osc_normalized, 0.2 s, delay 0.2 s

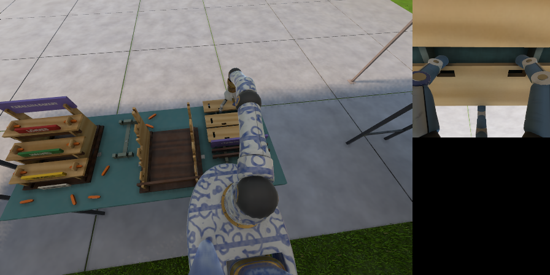R 697 -99 34, 0 0 -100, 49 87 0, 128, tips 0 -71 147, 63 37 147, -61 36 146. Base. Head -7 60. Camera 7 143 850, 49 -6 -87, -12 -99 0

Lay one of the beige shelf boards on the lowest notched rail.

[-0.089, 0.033, 0.205, 0.000, 0.000, 0.000, -0.60, 0.000, 0.000, 0.000, 0.000, 0.000, 0.000, 0.000, 0.000, 0.000, 0.000, 0.000, 0.000, 0.000, 0.000]
